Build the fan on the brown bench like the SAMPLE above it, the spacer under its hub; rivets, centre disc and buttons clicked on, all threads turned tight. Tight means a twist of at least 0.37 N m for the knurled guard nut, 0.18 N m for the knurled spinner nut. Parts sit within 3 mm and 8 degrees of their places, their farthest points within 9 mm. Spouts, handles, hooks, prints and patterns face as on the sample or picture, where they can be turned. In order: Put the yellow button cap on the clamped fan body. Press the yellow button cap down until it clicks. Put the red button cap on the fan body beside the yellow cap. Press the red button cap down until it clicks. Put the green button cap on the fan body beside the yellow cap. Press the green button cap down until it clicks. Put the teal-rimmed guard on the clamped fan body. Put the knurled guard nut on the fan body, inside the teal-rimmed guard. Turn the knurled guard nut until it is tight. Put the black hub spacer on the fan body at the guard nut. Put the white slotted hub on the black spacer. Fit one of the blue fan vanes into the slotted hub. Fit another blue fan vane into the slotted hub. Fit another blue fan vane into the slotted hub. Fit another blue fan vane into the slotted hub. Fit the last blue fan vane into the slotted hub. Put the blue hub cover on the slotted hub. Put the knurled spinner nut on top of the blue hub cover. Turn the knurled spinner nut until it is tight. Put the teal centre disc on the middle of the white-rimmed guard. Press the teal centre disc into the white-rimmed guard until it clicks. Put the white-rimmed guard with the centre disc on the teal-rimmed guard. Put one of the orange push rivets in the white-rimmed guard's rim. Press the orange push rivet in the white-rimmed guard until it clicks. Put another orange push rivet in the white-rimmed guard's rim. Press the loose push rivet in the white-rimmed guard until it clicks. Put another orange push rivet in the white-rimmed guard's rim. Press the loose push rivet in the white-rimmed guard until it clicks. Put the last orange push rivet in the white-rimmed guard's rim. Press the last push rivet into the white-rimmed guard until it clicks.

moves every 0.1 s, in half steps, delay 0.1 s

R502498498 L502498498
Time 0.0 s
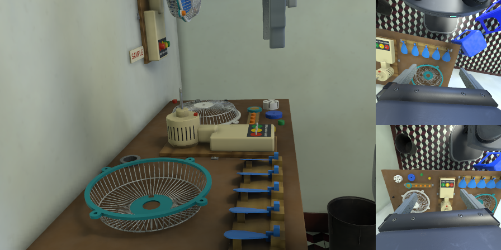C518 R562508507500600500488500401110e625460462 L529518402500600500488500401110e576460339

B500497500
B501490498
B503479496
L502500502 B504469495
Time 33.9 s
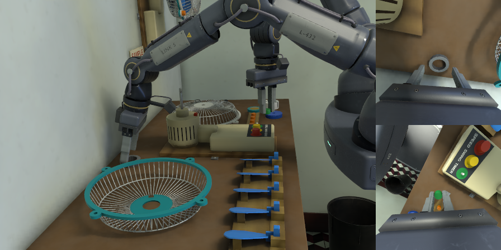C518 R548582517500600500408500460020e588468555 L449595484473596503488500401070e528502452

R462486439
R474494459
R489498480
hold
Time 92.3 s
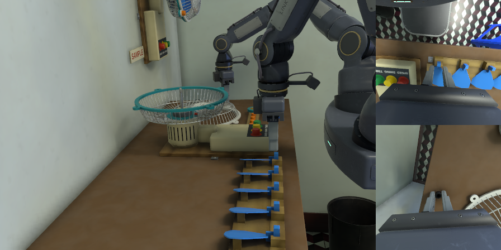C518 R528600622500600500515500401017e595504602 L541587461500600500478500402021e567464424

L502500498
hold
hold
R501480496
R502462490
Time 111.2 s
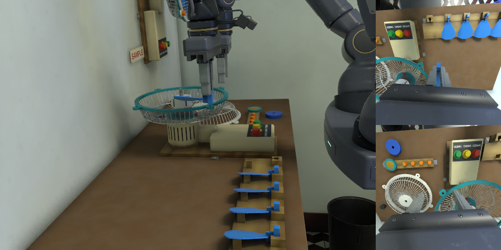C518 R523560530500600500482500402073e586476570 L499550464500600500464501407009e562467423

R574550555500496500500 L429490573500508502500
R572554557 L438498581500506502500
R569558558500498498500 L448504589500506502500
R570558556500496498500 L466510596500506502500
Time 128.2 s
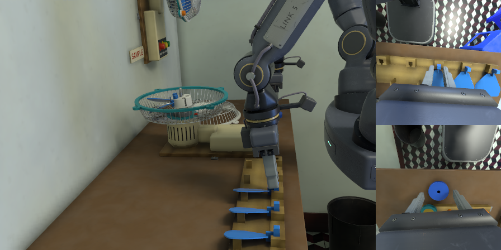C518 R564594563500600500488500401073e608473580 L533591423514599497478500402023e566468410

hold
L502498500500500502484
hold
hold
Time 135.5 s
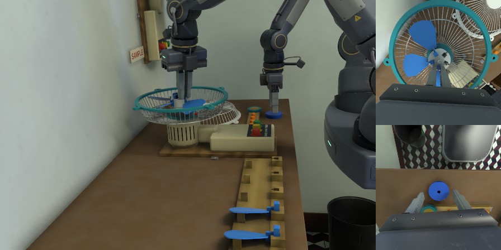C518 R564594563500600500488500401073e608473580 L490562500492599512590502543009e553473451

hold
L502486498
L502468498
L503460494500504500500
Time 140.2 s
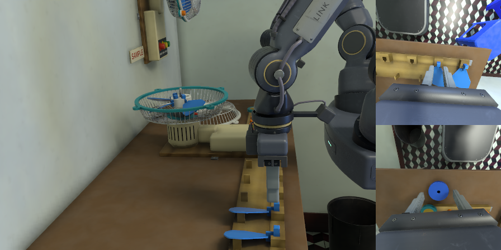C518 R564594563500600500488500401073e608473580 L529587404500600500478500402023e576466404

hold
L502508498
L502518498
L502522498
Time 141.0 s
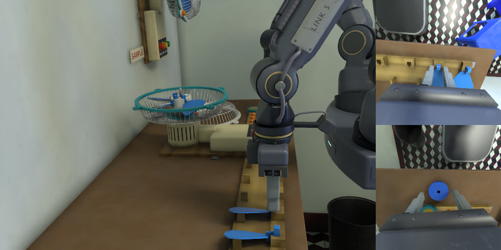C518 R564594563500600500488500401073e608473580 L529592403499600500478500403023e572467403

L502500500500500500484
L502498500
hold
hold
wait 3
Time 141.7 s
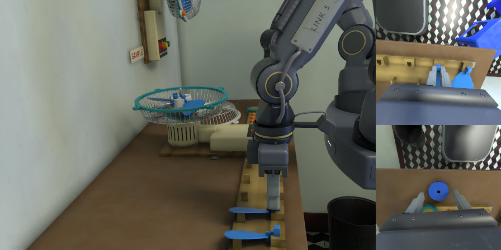C518 R564594563500600500488500401073e608473580 L529592403500600500478500403009e572467403

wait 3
L502482500
L502462500
L501450504
L500446512500504500500
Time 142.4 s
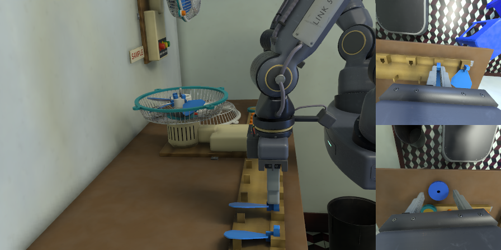C518 R564594563500600500488500401073e608473580 L529588403499600500478500403009e575466404

L500448536500514500500
L501454565500524500500
L502456582500532500500
L503452592500534500500
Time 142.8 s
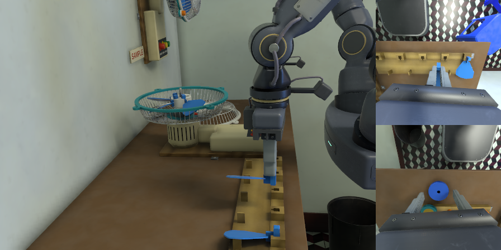C518 R564594563500600500488500401073e608473580 L529576414499600500465500406009e586462405

L502454594500534498500
L500454595500536498500
L496458593502536500500
L492460596502536500500
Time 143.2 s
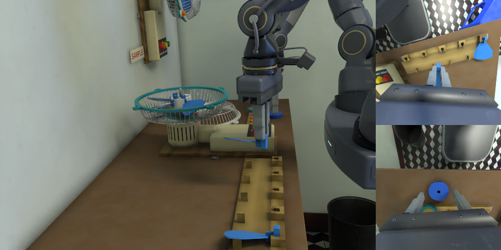C518 R564594563500600500488500401073e608473580 L528566435500600499441499419009e586462407

L490464596500534500500
L486466595500534500500
L483466599502536500500
L482470596502536500500
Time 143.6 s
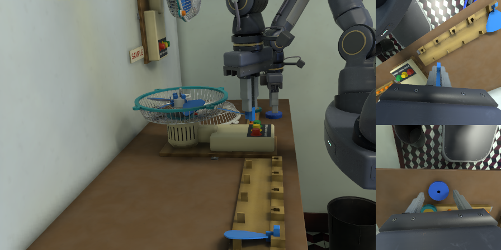C518 R564594563500600500488500401073e608473580 L526558454500600499424499435009e579462410

L476474595500536500500
L470480592500534500500e434520544
L463484589502534500500
L455488586502534500500
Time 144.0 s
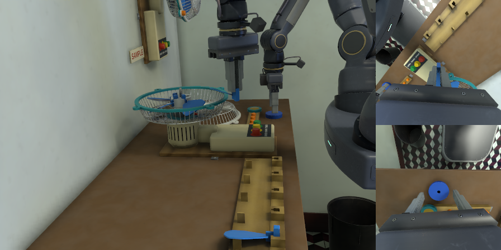C518 R564594563500600500488500401073e608473580 L519552478500600500408500461009e563466422

L447492582500536500500
L443498575500536500500
L435504570502534502500
L429506569502534502500
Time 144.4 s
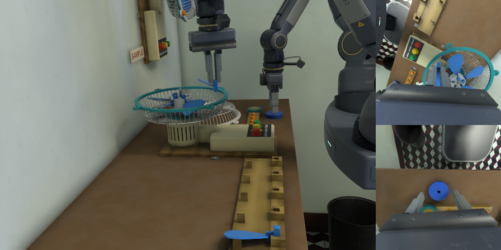C518 R564594563500600500488500401073e608473580 L508551493501600499401500485009e552472432

L428508563502532500500
L434510556500530500500
L448508542500524502500
L469504527502514502500
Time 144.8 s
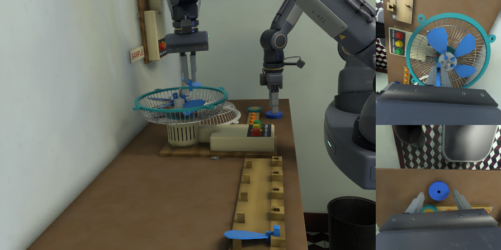C518 R564594563500600500488500401073e609473580 L493553508501600499400501510009e540484447

L486500510502506502500
hold
L500498498
hold
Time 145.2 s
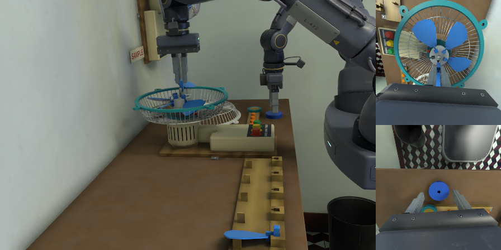C518 R564594563500600500488500401073e609473580 L488554512500600500401500517009e538488451

hold
L503506496500504500500
L503512494500508498500
L503512494500506498500
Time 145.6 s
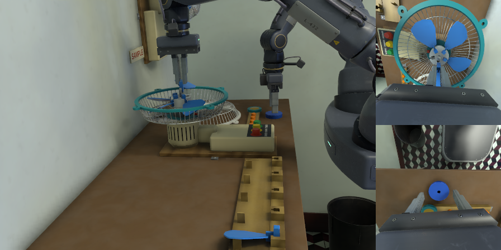C518 R564594563500600500488500401073e609473580 L488555512500600500402500519009e537488451

L503514496
L502522498
L500528498
L500522498
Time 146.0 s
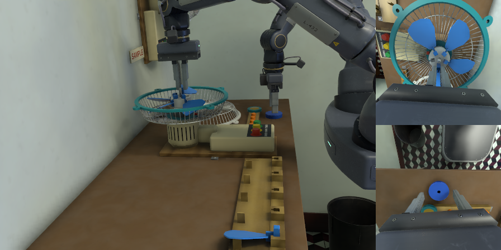C518 R564594563500600500488500401073e609473580 L488560511501600500402501520009e536489450

L500514498
hold
hold
hold
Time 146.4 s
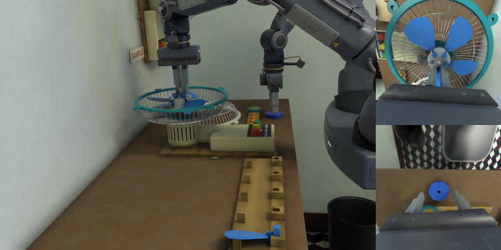C518 R564594563500600500488500401073e609473580 L488562511501600500402501520009e536490451

L502502498500500500516
hold
hold
hold
L503494496
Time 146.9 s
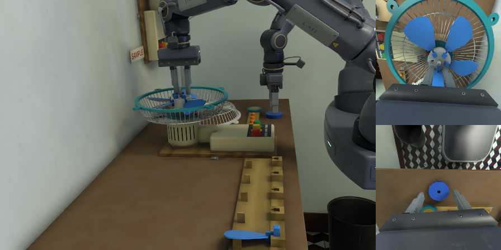C518 R564594563500600500488500401073e608473580 L488563511501600500402501520025e536490451

L503480496
L503464494500500500497
L503450482500494500500
L506450463500486500500
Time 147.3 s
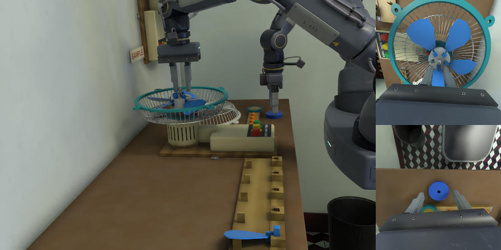C518 R564594563500600500488500401073e609473580 L488559511501600500402501520025e537489450

L515472436500476500500
L523498415500470500500
L526514405500468500500
L529520399500466500500
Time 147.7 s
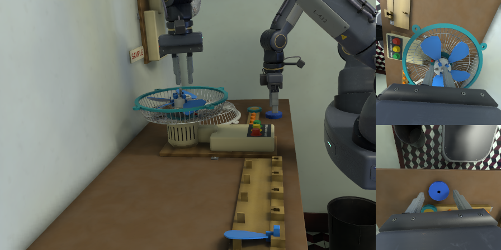C518 R564594563500600500488500401073e609473580 L492553496500600500400500501022e543479436

L532522396500466500500
L531520400500466500500
L529520399500466500500
L530522398500466500500
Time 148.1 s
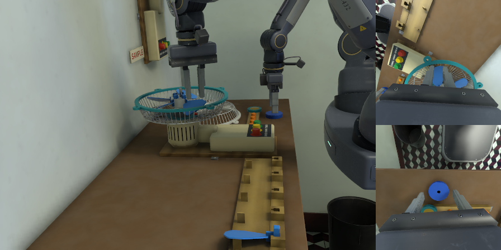C518 R564594563500600500488500401073e609473580 L498558476500600500403500478022e551473425

L531522400500466500500
L532520398500466500500
L530520398498466500500
L529522399498466498500
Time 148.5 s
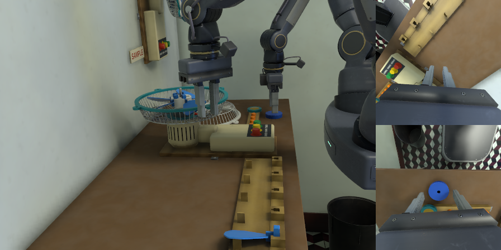C518 R564594563500600500488500401073e608473580 L505564451500600500413500450022e564468412

L532522398500466498500
L532522398500464500500
L530524398500464502500
L529528399500466500500
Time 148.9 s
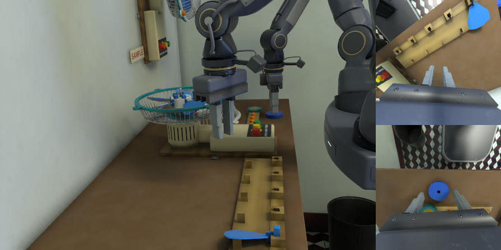C518 R564594563500600500488500401073e608473580 L511569429500600500430500429022e573466406

L531532402500466500500
L531534400498464500500
L529536403498466500500
L528540407500466500500
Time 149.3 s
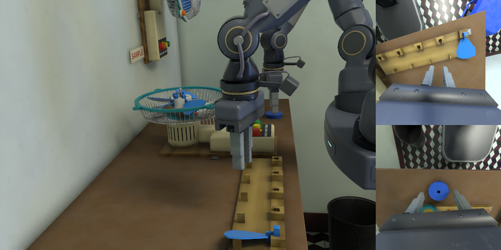C518 R564594563500600500488500401073e608473580 L517575409500600500449500414022e576466404

L528542409500466500500
L524538419500470500500
L521530439498478500500
L515520460498486502500
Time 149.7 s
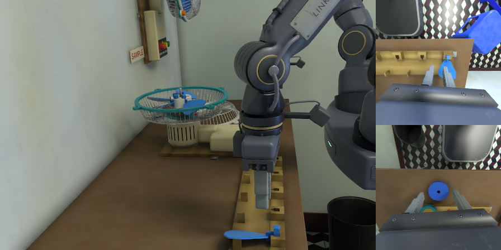C518 R564594563500600500488500401073e608473580 L523584390500600501471501404022e574468400

L507508481500492502500
L503502494500498500500
hold
hold
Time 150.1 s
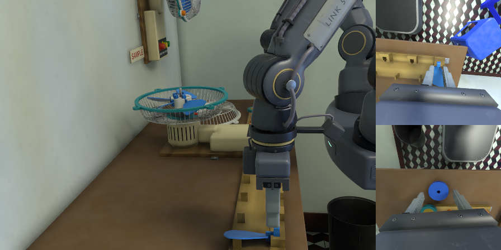C518 R564594563500600500488500401073e608473580 L524587384500600500478500402022e573469399

L502506502
L502516500
L502520500
L502518500
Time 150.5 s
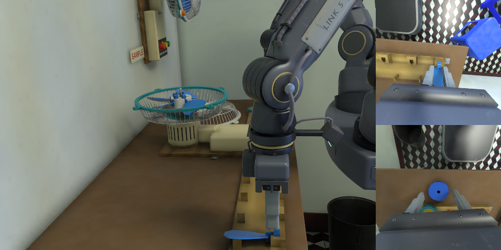C518 R564594563500600500488500401073e608473580 L524589384500600500478500402022e572470398

L502510500
hold
hold
L502498500500500500485
hold
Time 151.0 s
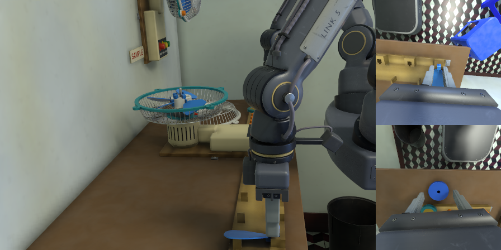C518 R564594563500600500488500401073e608473580 L524592384500600500478500402022e570471398

hold
hold
L502500500
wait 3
L502482500
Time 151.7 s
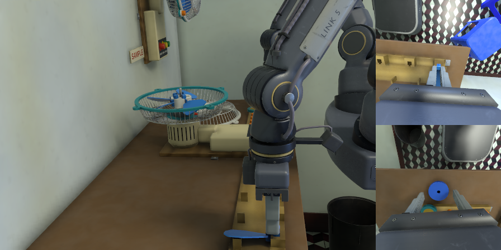C518 R564594563500600500488500401073e608473580 L524592384500600500478500402009e570471398

L502462500
L502450500
L502448502500504500500
L500460510500514500500
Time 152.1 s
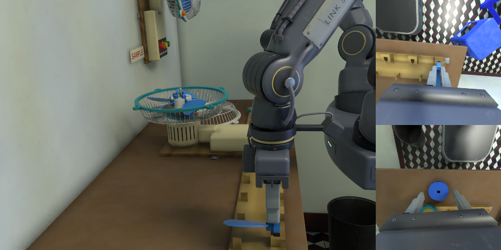C518 R564594563500600500488500401073e608473580 L524585384500600500478500402009e575468399

L497476516500522500500
L496482522500528500500
L498482524500532500500
L498480526500536500500
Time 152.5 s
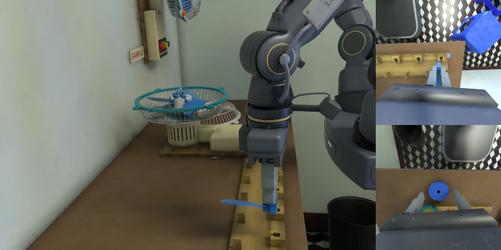C518 R564594563500600500488500401073e608473580 L524579388500600500463500407009e579466401

L497478528500536500500
L495480532500536500500
L494482535500536500500
L493482539500536500500
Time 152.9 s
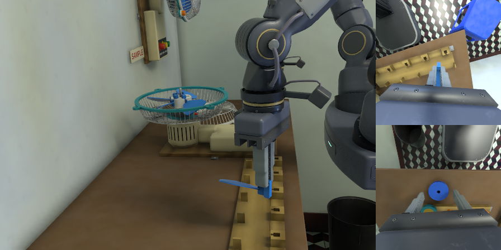C518 R564594563500600500488500401073e608473580 L522574395500600500437500423009e582465402

L493480543500536500500
L490482547500534500500
L489484551502536500500
L486484557502536500500
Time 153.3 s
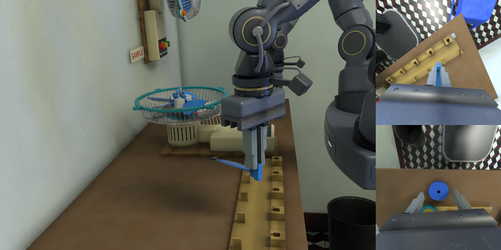C518 R564594563500600500488500401073e608473580 L520570404500600499420500440009e583464403

L486484558500534500500
L485484562500536500500
L486484560500536500500
L485484562500536500500
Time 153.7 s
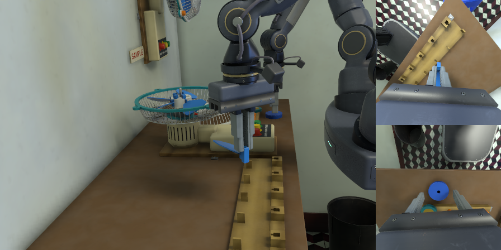C518 R564594563500600500488500401073e608473580 L516567418500600500405500468009e579464404

L485484562502536500500
L486484560502536500500
L485484562500534500500
L485484562500534500500
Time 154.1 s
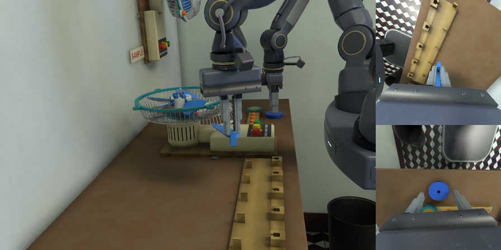C518 R564594563500600500488500401073e608473580 L513564430500600500400500492009e576465405

L485484562502536502500e471510505
L486484560502536502500
L486484560500536500500
L486484560500536500500
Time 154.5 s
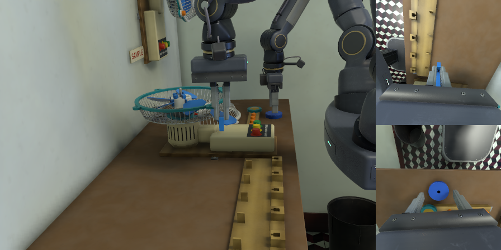C518 R564594563500600500488500401073e608473580 L509560446500600500403500522009e568467408

L485484562500534500500
L486484560500534500500
L486484560502536500500
L485484562502536500500
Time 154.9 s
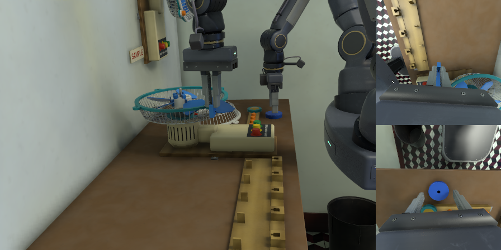C518 R564594563500600500488500401073e608473580 L506557458500600500410500545009e562469412

L485484562500536500500
L486484560500536500500
L486484560500536502500
L485484562502536502500
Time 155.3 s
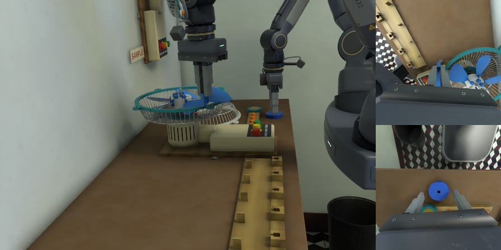C518 R564594563500600500488500401073e608473580 L502554472500600500426500568009e554473417

L485484562502534500500
L485484562500536500500
L486486560500536500500
L485492562500536500500
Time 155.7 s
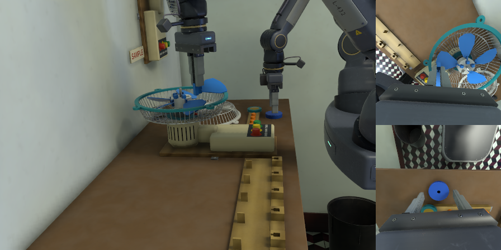C518 R564594563500600500488500401073e609473580 L498550488500600500451500587009e545478428

L486500560500534500500
L486510560502534502500
L487518555502532502500
L491518541502522500500
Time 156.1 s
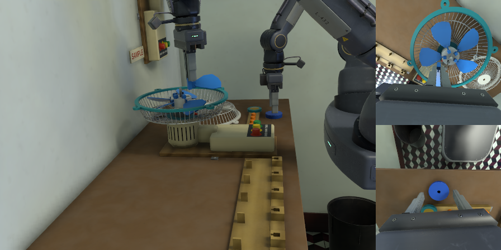C518 R564594563500600500488500401073e609473580 L495551500500600500473500596009e540483436

L495514528500514500500
L498506512500508500500
hold
hold
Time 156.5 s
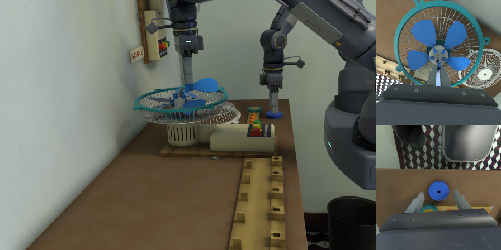C518 R564594563500600500488500401073e609473580 L493554507500600500485500599009e537487442

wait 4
L503498496
hold
hold
hold
R502510498 L503506496498502502500
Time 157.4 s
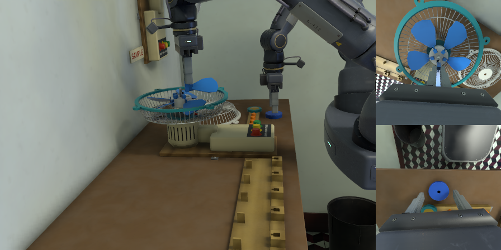C518 R564594563500600500488500401073e609473580 L493554507500600500485500599009e537487442

R503520496 L503514494495504503500
R501522496 L501516496
R501520496500498498500 L502516498
L502522498
